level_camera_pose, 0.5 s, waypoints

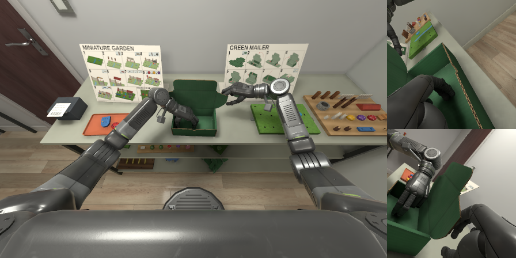R 161 463 467, -47 87 18, -81 -50 30, 20, tips 15 29 124, 23 65 125, 6 64 125, -10 40 66, -21 39 60. L -38 564 389, 0 100 1, -100 0 0, 64, tips 16 -7 124, 24 -86 126, 6 -86 125, -10 -41 66, -21 -39 60. Base. Head 0 55. Camera 1381, 0 84 55, 100 0 0
R540616367453587518419450530020t500500500i500500500m500500500r500500500l500500500 L490641347500600501400500500064t500500500i500500500m500500500r500500500l500500500 B500500500 E500500

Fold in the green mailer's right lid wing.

R534617356450576542441435549020i500500501r499500500 L490645347497600500400497500065t499497500i499500500m500493502r500500499
